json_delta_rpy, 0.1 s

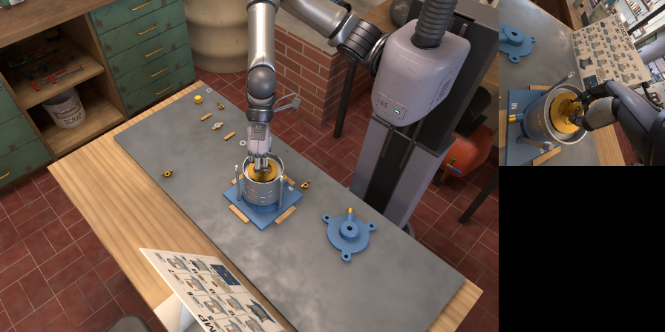R 472 -123 1020, -1 -2 -100, 77 64 -2, 17, tips 12 25 104, 20 54 105, 4 53 105, -8 34 49. Base. Camera 883 306 1755, -41 -47 -78, -73 68 -3

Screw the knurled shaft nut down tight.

{"arm": {"position": {"x": -0.1, "y": 0.4, "z": -0.5}, "rotation": {"roll": -0.2, "pitch": -0.1, "yaw": -8.8}, "grip": 0.02, "ring": {"ring_x": 0.0, "ring_y": 0.5, "ring_z": -1.4}}}
